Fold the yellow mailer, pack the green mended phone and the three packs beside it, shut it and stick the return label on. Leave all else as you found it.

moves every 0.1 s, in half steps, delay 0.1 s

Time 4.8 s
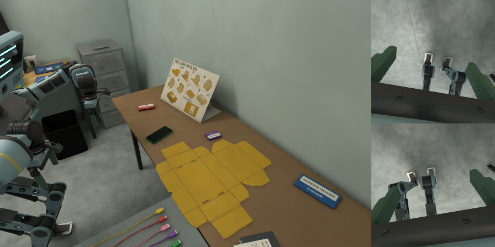C536 R361663394500600500515500401110e352620319 L374664491499600500516500401110e330620553

hold
B502499501
B507497503
B513495506
B520493510
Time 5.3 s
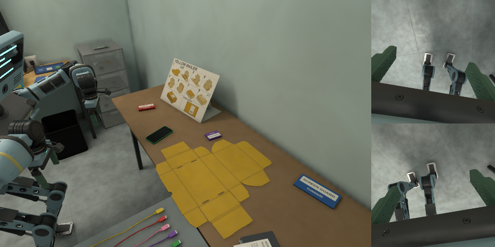C536 R363662395500600500516500401110e354620319 L375664491499600500516500401110e331620553

B527490513
B533488516
B539486518
B545484521
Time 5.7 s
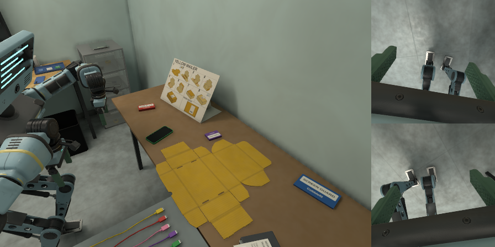C536 R377663396500600500520500402110e370620320 L386664494499600500520500402110e338620554

B549482524
B554481526
B557480527
B561479529
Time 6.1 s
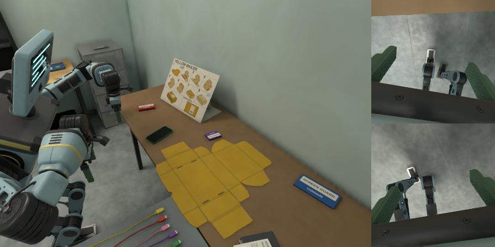C536 R403662401500600500527500404110e399620325 L404664499499600500527500404110e351620555

B564478530
B566477531
B567476532
B567476532
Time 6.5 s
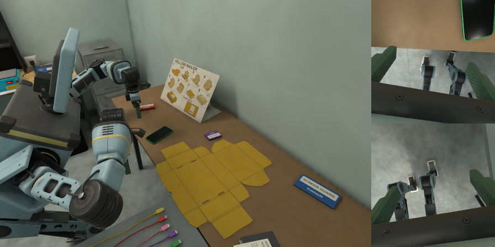C536 R435663410500600500536500407110e438620333 L427664507499600500536500407110e369620558

B567477532
B566477532
B566477532
B563478530
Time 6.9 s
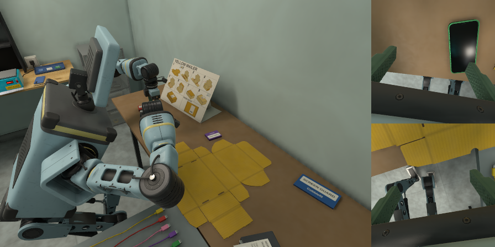C536 R463663421500600500544500410110e477620346 L447664517499600500544500410110e387620563

B560479529
B557480527
B554481525
B549482523
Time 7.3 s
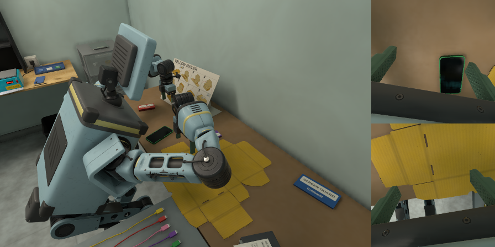C536 R494663436500600500552500415110e512620361 L469664530499600500553500415110e402620569

B543484521
B538486519
B532489516
B526491512
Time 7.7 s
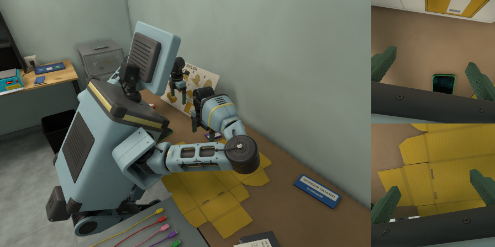C536 R513663447500600500558500418110e536620374 L481664539499600500558500419110e414620575

B519493509
B513495506
B506497503
hold
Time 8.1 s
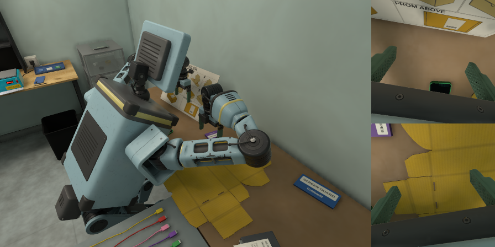C536 R520663452500600500560500420110e547620381 L487664543499600500560500420110e419620578

hold
hold
hold
R529506486500512496500 L523508474500504500480
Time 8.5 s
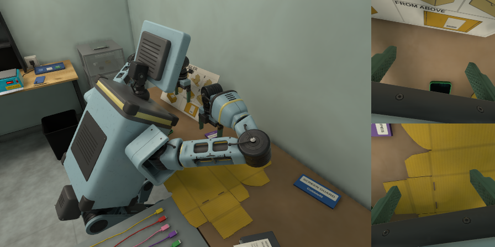C536 R520663452500600500560500420110e548620381 L486664543499600500560500420110e419620578

R557510471499524489500 L545518444500506500500
R582516458498532486500 L564526419500510500500
R599518452498538481500 L574530408500512500500e593504452
R604520449497542479500e484520446 L578534402500512500500e599502438
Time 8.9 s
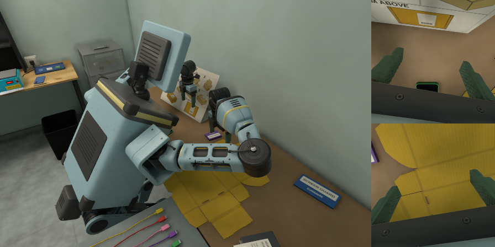C536 R534665445508600498543495410110e546623374 L497668530499600500555500417090e430621573

R605522447497544479500e483518453 L579534399501512497500e597506433
R608522448499544478500e485522458 L579534399501512497500e590514423
R608522448499542478500e487520468 L580536401499512498500e589518417
R608522448497544479500 L577534405499512498500e579518410
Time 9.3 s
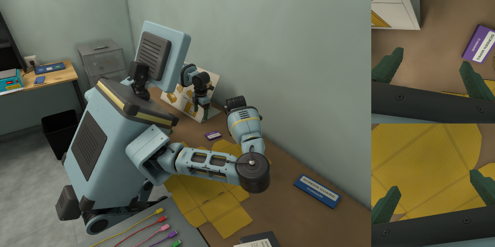C536 R557670434521597492511489401110e543628363 L514676508499600500547501412090e451623558

R606520448497544479500 L572530413501510497500e565518412
R608522448499542478500 L555526433501508497500e547518430
R609522449499542478500 L537514456499506498500
R607522450496544478500 L518506481
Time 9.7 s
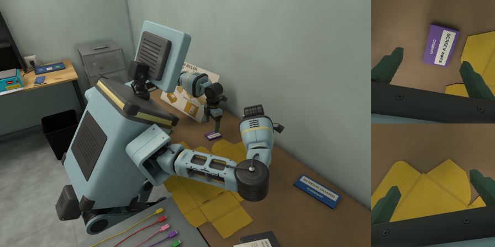C536 R580675422531593482477489403110e541631359 L528682491500600500541500409090e466627540

R607520450496544478500 L506502495
R609520449499542478500
R607522450499542478500e514502526
R602522453497540479500e516500534
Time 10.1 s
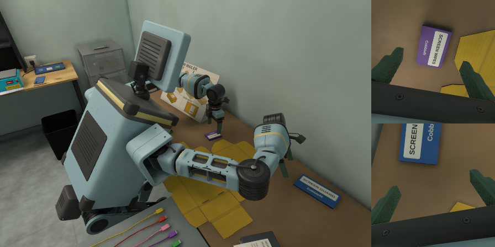C536 R603679410536588468446492416110e543634362 L529682490500600500541500409090e468628537

R593518459498536481500
R570514470500526485500
R546508481499518489500
R523502492
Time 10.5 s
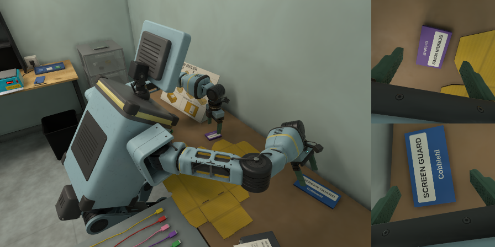C536 R621683402537583458427499432110e547634369 L529682490500600500541500409090e468627537

hold
hold
hold
hold
R513522490 L498520501500500500481
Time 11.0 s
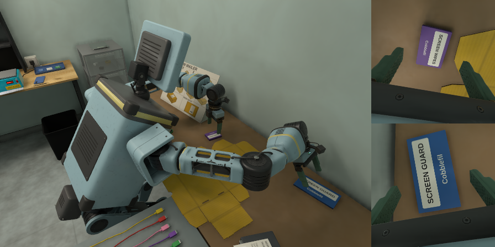C536 R623683401538582457425500434110e547635371 L529682490500600500541500409090e468627537

R524542480500502500500 L498540501
R527550478 L498548501
R524546480 L496546502
R517534483 L498538501
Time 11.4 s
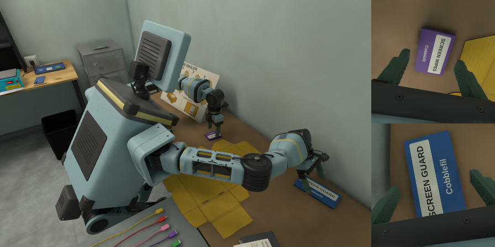C536 R627692397537582457424499434110e548637372 L529690490500600500541500409071e468631538

R512522488 L499528498
R506512495 L499514498
hold
hold
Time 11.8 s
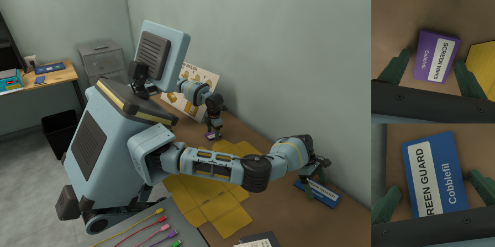C536 R629695395538582457425500434110e548639373 L528695490500600500541500409071e468635538

R501506497500502500460 L501500502500500500460
R501506497500502500460 L501500502500500500460
R501506497500500500460 L502500499500500500460
R502506499500500500460 L502502499500500500460
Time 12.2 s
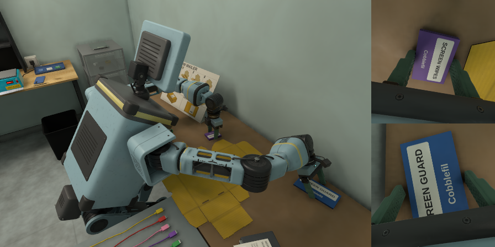C536 R629695395537582457424500435088e548640373 L528695490500600500541500409054e468635538

R502506499500500500460 L502502499500500500490
R502506499500500500490 L500502500500500500490
R502506499500500500490 L500502500500500500490
R502506499500500500490
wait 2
R502502499 L502498499
R502484499 L502480499e499480498
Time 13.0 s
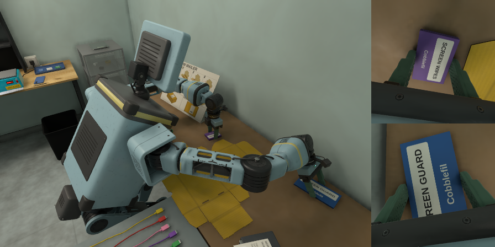C536 R629695395538582457424500434082e548640373 L528695490500600500541500409053e468635538

R502460499 L502460499
R500444500 L500450500
R498446501 L500454500
R500468500 L501470502
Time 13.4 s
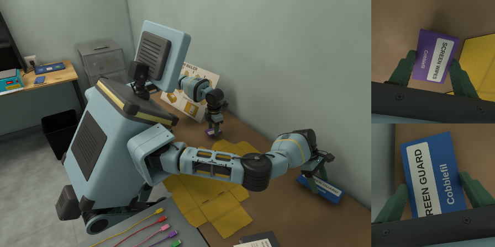C536 R629687395538582457424500434082e548637372 L528687490500600500541500409053e468630538

hold
L500500500
hold
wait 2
R472498526500488500500 L472498515
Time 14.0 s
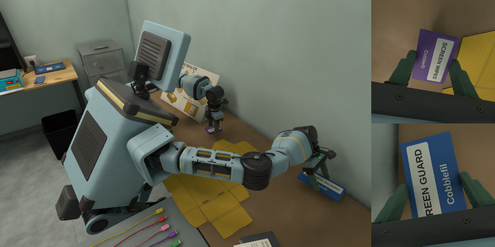C536 R629684395537582457424500435082e548636372 L528684490500600500541500409053e467629538

R444494555500474500500e486488465 L440494532
R421488577500464500500 L416490548500498500500
R407490590500458500500 L402488555499496503500e435482583
R402492597500456500500e494498483 L395488558499496503500e422482585
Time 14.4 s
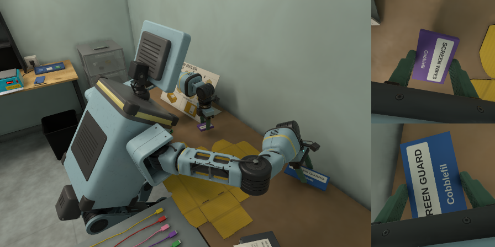C536 R616683408546582465440500420082e546634367 L515683498501600500541500409053e461627549

R402490597501456502500e497496493 L394490561499496503500e416488581
R402490597499454503500 L397492568
R402490597500454500500 L404492573501496502500
R400494597500456500500 L410496582
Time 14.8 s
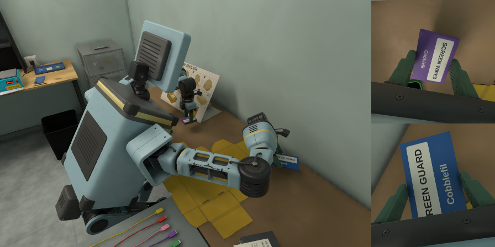C536 R598681426554582480466500406082e544634364 L495681510501600500543500410053e442625567

R400494597498454501500e513486533 L416498590501496502500e385504556
R396494595499454503500e513484538 L419500595
R393494592501454502500e515486546 L420500594500496500500
R393496587500454500500e516486552 L422500594
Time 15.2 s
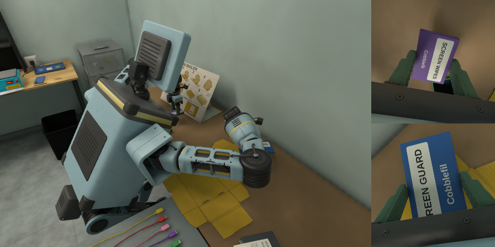C536 R573679450557582502503500400082e547631371 L474681531500600500546500411053e418626579

R390496586500454500500e516486563 L421500596501496502500
R389498585501454502500e514486568 L421500596
R391498584501456502500e512486578 L420502593501496502500
R389498585500456500500e509484591 L416502590
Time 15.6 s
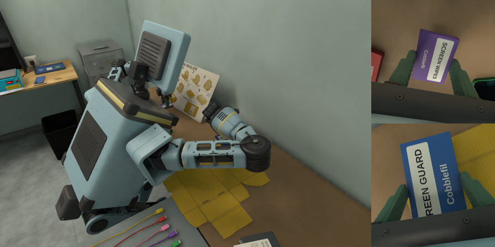C536 R549679468553582521537500407082e550628384 L457681552500600500548500412053e390630584

R388498585500454500500e504486598 L413504589501496502500
R389498583500454500500e497488598 L412506585
R389502578501454502500e490490597 L410508582500496500500
R385504576501454502500 L409510580502496499500
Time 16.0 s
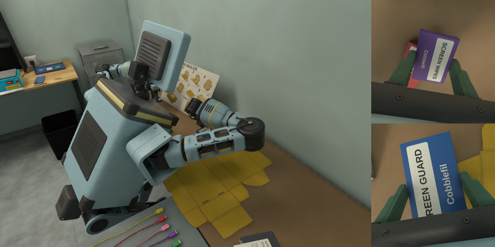C536 R525678486543582538566499425082e551625405 L438682570500600499550499413053e365636579

R383502575501454502500 L409510580
R382504573500454500500 L414514575501498502500
R384504574500456500500 L423522567
R389506578500456500500e461498591 L437532554501498502500
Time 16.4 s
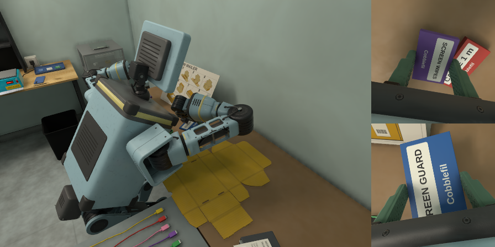C536 R499679503528582550588499452082e546625427 L419685587500600499552499415053e346641570

R393508583501454502500 L453540542
R402512592501454502500 L471534527
R409518598501456502500 L484524514
R414522595500458500500 L492520506
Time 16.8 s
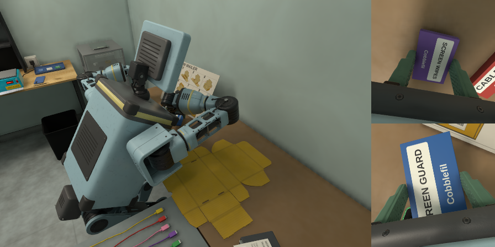C536 R476681522509582556599500484082e537626447 L410692595500600499553499415053e340643565

R422526587500464500500 L498520501502500499522
R439536573503476501500
R455544554503486501500 L502504499
R472538535
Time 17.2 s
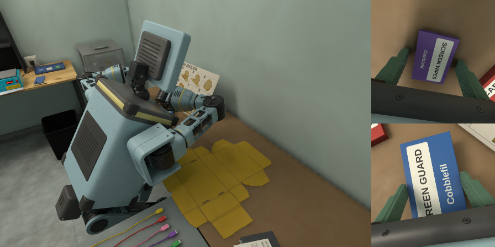C536 R462687538497582557600500506082e525632462 L409695595500600500553500415075e339643564

R487528519 L500496500
R496522511 L500476500
R501520502500500500523 L502454499
R502512499 L505444502
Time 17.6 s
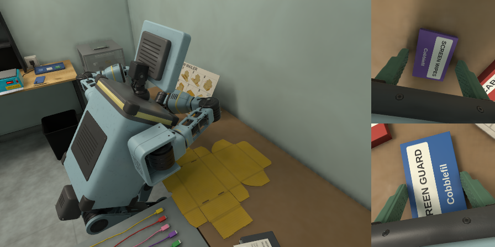C536 R457694543495582557600500508082e520637466 L409692595500600500553500415075e339643564

L509442505
L510442507
R502496499 L508446507
R502478495 L506468504
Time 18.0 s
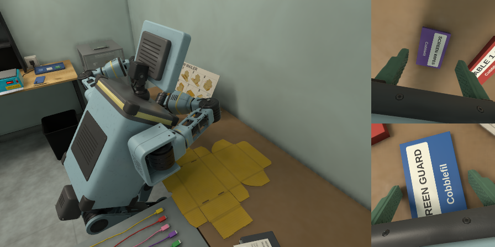C536 R457695543495582557600500509105e520638466 L411679596500600500552500415075e341641566

R503456488 L503490501
R510434480
R518420472
R524414467
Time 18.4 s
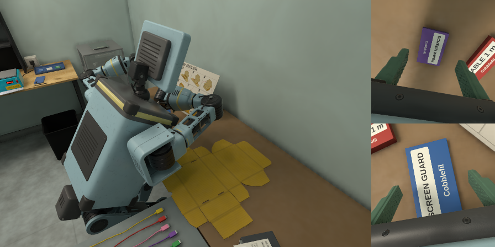C536 R459684540495582557600500508105e523632464 L412676597500600500553500415075e343641567

R523418469
R514448482
hold
R500500500
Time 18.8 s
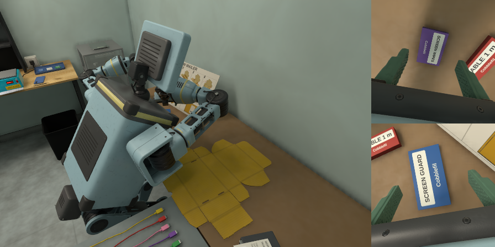C536 R463670534495582557600500509105e527623458 L412676596500600500553500415075e343641567

hold
B499500499
B494501492
B485502478
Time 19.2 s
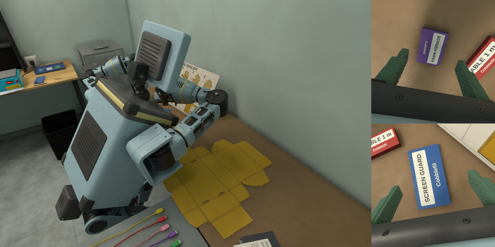C536 R463670534495582557600500508105e527623457 L412676596500600500552500415075e343641567

B474503463
B464504450
B457506439
B453507432
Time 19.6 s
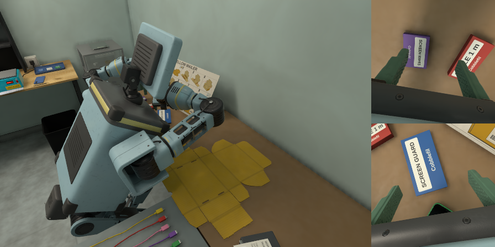C536 R464670521502582557600500496105e520623441 L421676589500600500541500409075e347641569

B451508430
B451508430
B454507433
B460506441
